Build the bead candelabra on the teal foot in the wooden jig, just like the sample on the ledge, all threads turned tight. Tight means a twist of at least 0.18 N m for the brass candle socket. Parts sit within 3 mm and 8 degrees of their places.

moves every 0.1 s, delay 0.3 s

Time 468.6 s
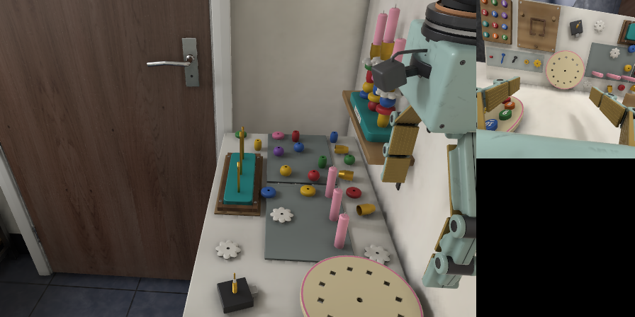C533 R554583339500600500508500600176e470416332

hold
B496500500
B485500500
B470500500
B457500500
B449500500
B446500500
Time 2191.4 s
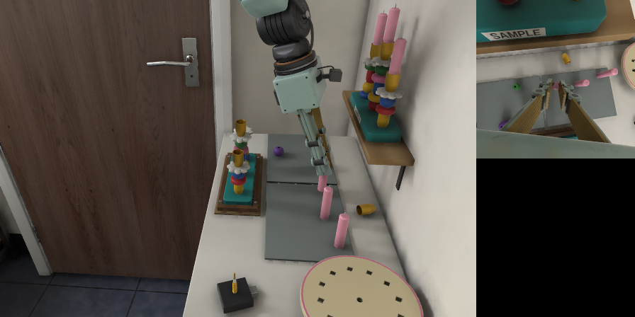C533 R549626436532594488467500406018e452462401

hold
hold
hold
R500501500500500500511
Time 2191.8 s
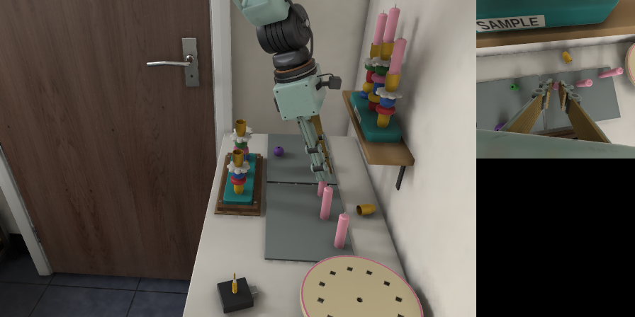C533 R550628436532594488467500406018e453464401

hold
hold
hold
hold
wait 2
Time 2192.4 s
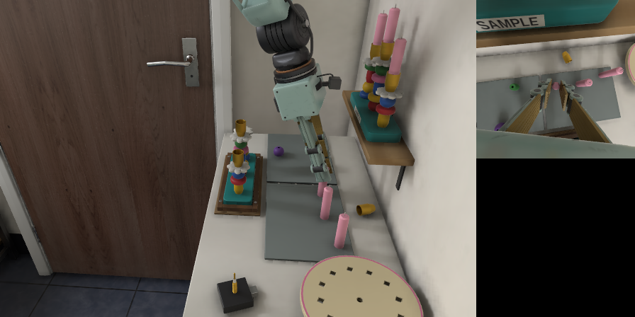C533 R550628436532594489467500406030e453464401

hold
R500483500
R500467500500500500506
R499466500
R500481501
R500494500
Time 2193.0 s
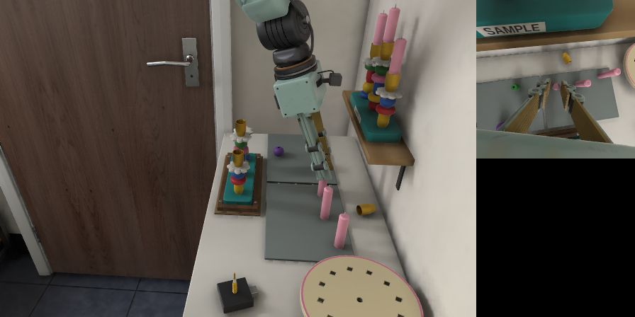C533 R549621436533594489467500406030e450460400

hold
hold
hold
R500499500
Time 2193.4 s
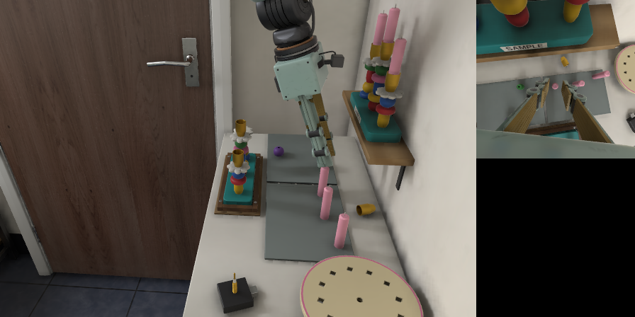C533 R549616436532594489467500406036e449456399

hold
hold
hold
R500516500
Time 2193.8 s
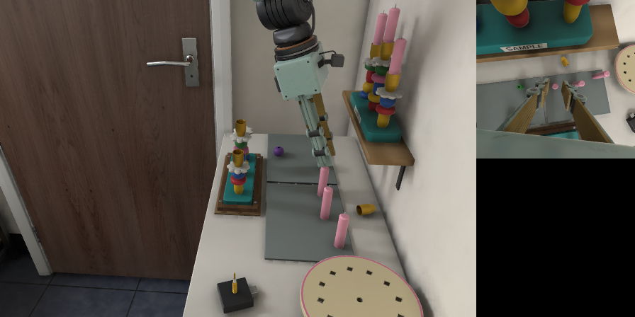C533 R549616436532594489467500406036e449456399

R501530500
R501533500
R500522500
R500510500
hold
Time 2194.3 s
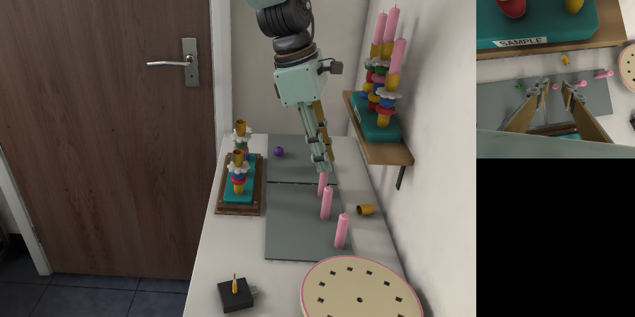C533 R550624436532594488467499406036e452462401

hold
R499499500501500500478
hold
hold
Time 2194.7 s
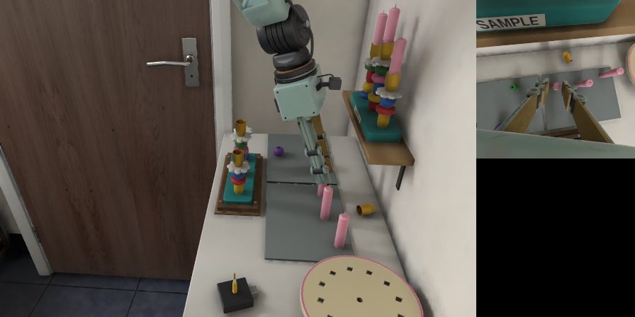C533 R550628436532594488467500406036e453464401

hold
hold
hold
hold
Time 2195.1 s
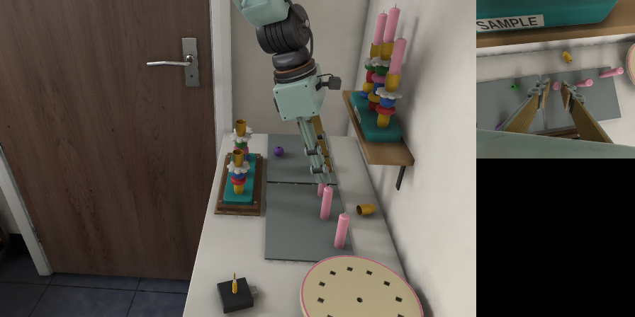C533 R549628436532594489467501406020e453464401

R500500500500500500493
R500500500500500500504
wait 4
R500491500
R500484500
R500490500
R500504500
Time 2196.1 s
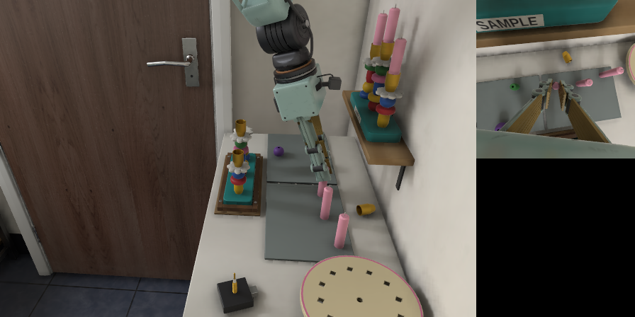C533 R550627436533594489467501406019e452463401

R500512500
R500510500
R500506500
hold
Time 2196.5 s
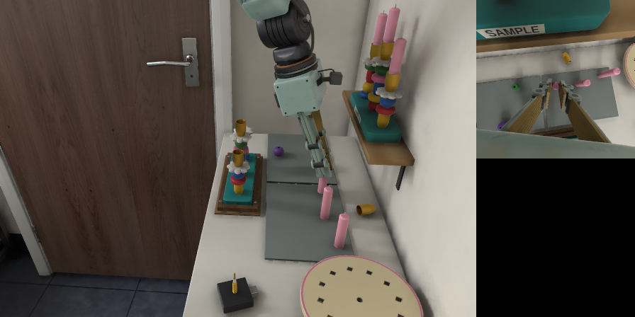C533 R549626436532594489467500406018e452463401

hold
hold
R500501500500501500511
hold
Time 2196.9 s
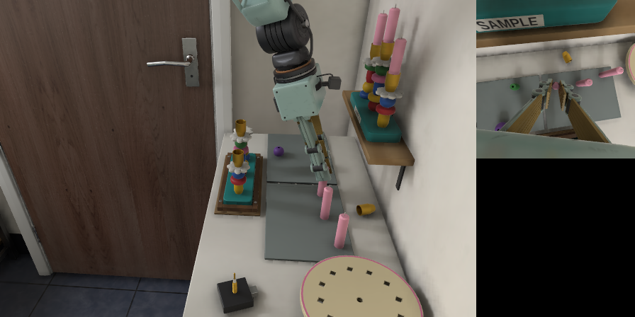C533 R549628436532594489467500406018e453463401

hold
hold
hold
hold
R500483500
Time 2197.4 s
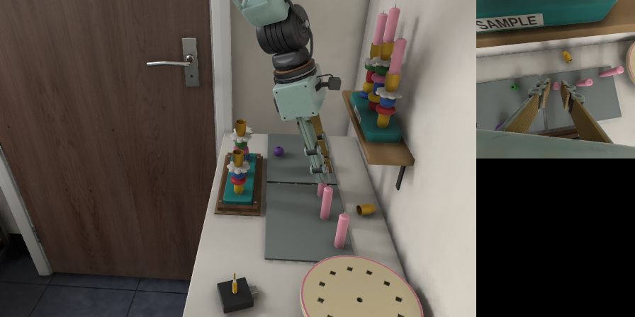C533 R549628436532594489466501406030e453464401

R500467500499499500506
R500466500
R501480500500500501500
R501493500
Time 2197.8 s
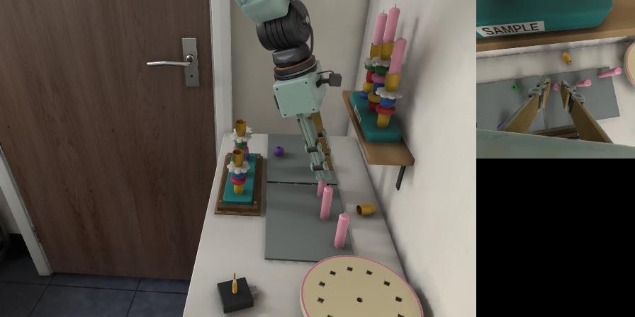C533 R549621436533594489467500406030e450459400

hold
hold
hold
hold
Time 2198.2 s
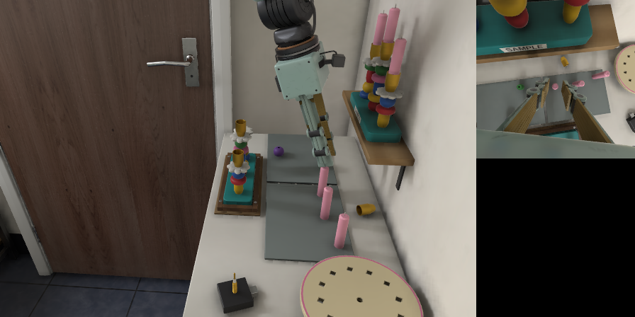C533 R550616436532594489467500406036e449456399

hold
hold
R500516499
R500530499
R500533500
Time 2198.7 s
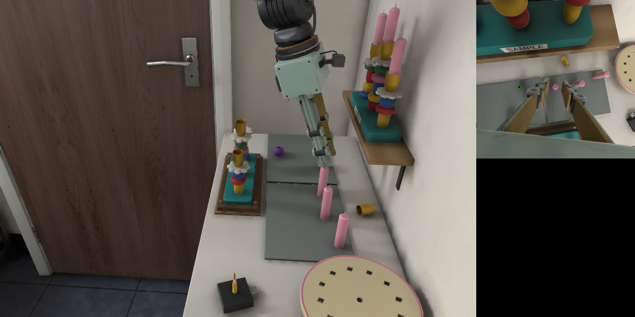C533 R550616436532594489467500406036e449457399

R499522500
R499510500
hold
hold
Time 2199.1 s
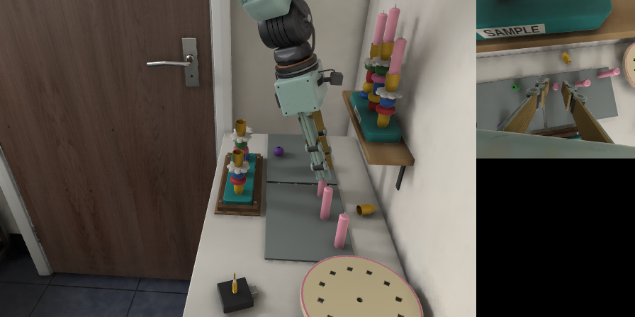C533 R549627436532594488467500406036e453463401

R500499500500500500478
hold
hold
hold
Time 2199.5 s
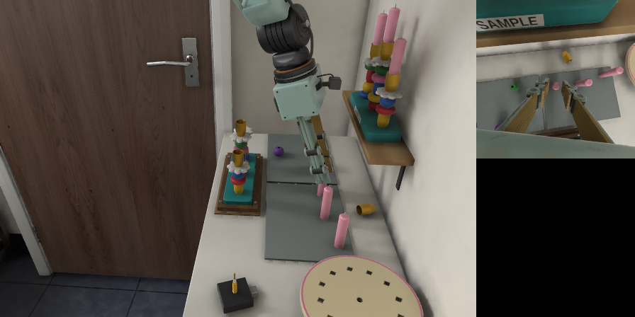C533 R549628436532594489467500406036e453464401

hold
hold
R500500500500500500493
R500500500500500500504
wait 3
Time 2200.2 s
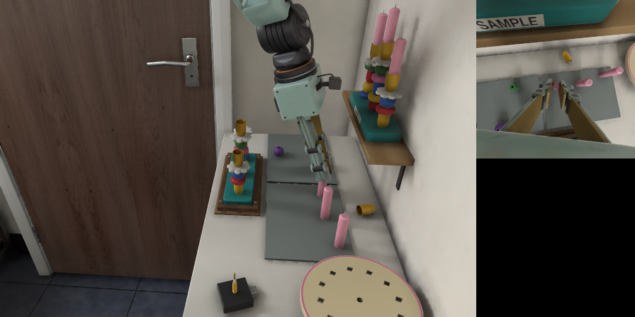C533 R549628436532594489467500406018e453464401

hold
R500491500
R500484500
R500490500
R501504500
R501512500
R500510500
